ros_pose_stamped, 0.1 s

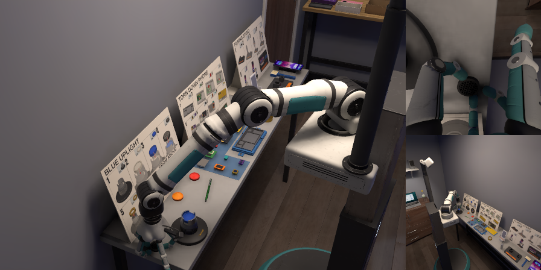R 442 571 -1, 0 0 -100, 74 67 0, 41, tips 0 -30 132, 105 -34 136, 16 22 132, -17 23 132, -108 -35 133. Base. Camera -221 1293 1166, 44 -68 -58, -84 -54 0
pose: {position: {x: 0.4423, y: 0.5706, z: -0.0010}, orientation: {x: -0.408, y: -0.913, z: 0.000, w: 0.001}}
gripper: {position: 0.0413}
thumb: {thumb_x: 0.0000, thumb_y: -0.0305, thumb_z: 0.1320}
index: {index_x: 0.1051, index_y: -0.0342, index_z: 0.1360}
middle: {middle_x: 0.0156, middle_y: 0.0218, middle_z: 0.1319}
ring: {ring_x: -0.0167, ring_y: 0.0233, ring_z: 0.1322}
little: {little_x: -0.1080, little_y: -0.0351, little_z: 0.1327}
base: {forward: 0.0000, left: 0.0000, turn_left: 0.000}

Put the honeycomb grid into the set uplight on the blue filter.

pose: {position: {x: 0.4416, y: 0.5707, z: -0.0004}, orientation: {x: -0.408, y: -0.913, z: 0.000, w: 0.002}}
gripper: {position: 0.0403}
thumb: {thumb_x: 0.0000, thumb_y: -0.0300, thumb_z: 0.1314}
index: {index_x: 0.1069, index_y: -0.0347, index_z: 0.1340}
middle: {middle_x: 0.0154, middle_y: 0.0216, middle_z: 0.1319}
ring: {ring_x: -0.0165, ring_y: 0.0220, ring_z: 0.1319}
little: {little_x: -0.1050, little_y: -0.0340, little_z: 0.1347}
base: {forward: -0.0002, left: 0.0002, turn_left: 0.000}
